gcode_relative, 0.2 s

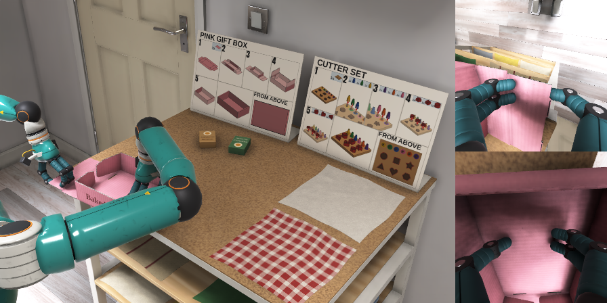R 547 -61 12, -2 9 -100, -99 -12 1, 60, tips 0 -39 137, 12 38 138, -12 38 139. L 443 219 -6, 4 -35 -94, -12 93 -35, 44, tips 0 31 129, 12 -30 130, -12 -29 130. Base. Camera -197 -973 897, 65 55 -53, 64 -76 0

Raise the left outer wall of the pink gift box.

T1 G91 G1 X0.0 Y0.0 Z0.0 A0.0 B0.0 C0.0 S61.4
T2 G91 G1 X1.0 Y-10.6 Z-0.2 A0.0 B0.0 C0.0 S43.9
